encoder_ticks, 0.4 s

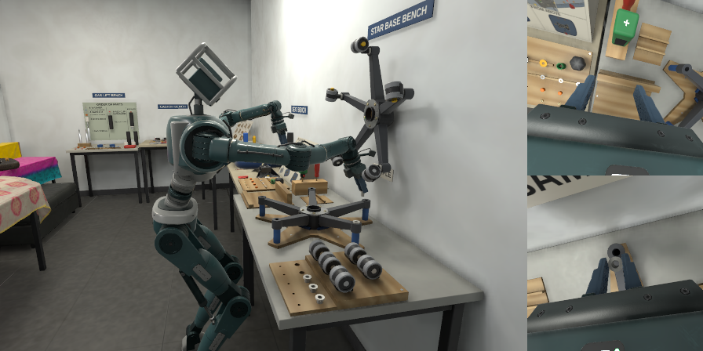R joints 83 18 -79 55 -115 73 38, 691 -148 143, 42 0 -91, -1 -100 0, 23. L joints 111 65 -92 106 -88 91 -139, 476 323 276, 28 0 -96, 0 -100 0, 64. Torso joints 344. Base. Camera 29 -1299 500, 19 95 -23, 98 -20 0
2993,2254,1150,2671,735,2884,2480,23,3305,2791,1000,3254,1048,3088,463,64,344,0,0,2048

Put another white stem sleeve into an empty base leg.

2987,2242,1149,2637,733,2864,2461,0,3305,2791,1000,3253,1049,3087,462,64,344,0,0,2048
